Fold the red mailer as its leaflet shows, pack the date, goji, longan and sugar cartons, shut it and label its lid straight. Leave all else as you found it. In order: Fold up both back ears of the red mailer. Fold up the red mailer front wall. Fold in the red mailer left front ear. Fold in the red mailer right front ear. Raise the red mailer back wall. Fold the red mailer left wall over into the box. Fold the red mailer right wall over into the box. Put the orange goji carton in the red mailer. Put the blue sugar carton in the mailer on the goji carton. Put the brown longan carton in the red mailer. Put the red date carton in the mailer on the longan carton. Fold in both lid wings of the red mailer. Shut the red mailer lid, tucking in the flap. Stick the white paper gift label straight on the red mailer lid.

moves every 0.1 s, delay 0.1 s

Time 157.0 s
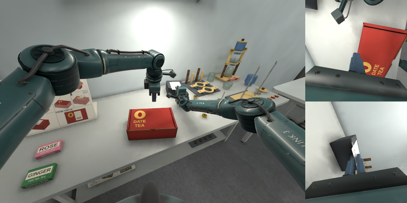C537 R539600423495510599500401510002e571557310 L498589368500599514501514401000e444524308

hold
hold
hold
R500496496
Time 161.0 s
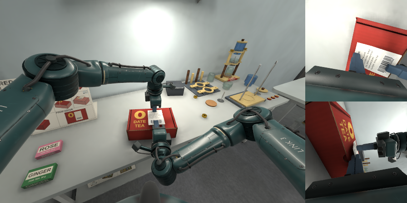C537 R500598341492514599499401514000e572564308 L498601362499599514508514401000e442528309

hold
R500500500500500500514
R500496500
R500494500
hold
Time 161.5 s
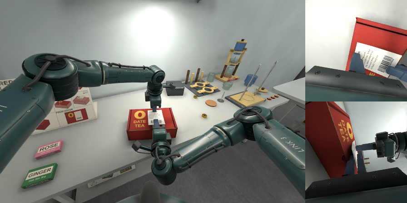C537 R500596341492513599499401513013e572564308 L498601362499599514508514401000e442528310

R500499498
R501498487
R504495476 L500503500
R513487480 L500499500e501496499
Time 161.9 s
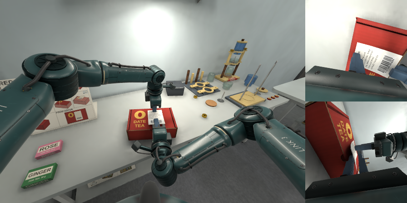C537 R500595338492514599499401514014e572564308 L498601362499599514508514401000e442528309

R524480491 L500495498
R532482499e533479495 L501492488
R536488503 L502493480
R538492505 L501499485
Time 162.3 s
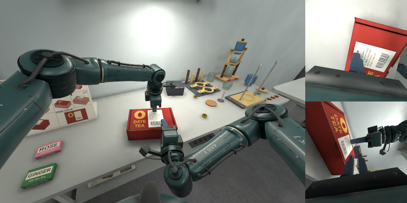C537 R511588333491514599499401514014e585557305 L499599358499599514508514401000e440524308

R539494506 L501506495
R538495507 L500510500
R535494506500500500526e541492469 L500510500
R521496503e525499478 L500506500
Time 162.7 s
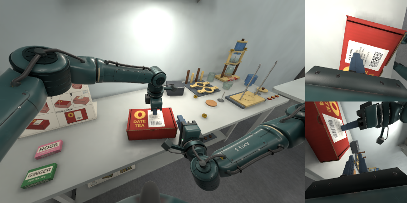C537 R528585335492513599499401513014e604551293 L499601356499599514508514401000e439525309

R507499501e509502491
hold
R500501501
hold
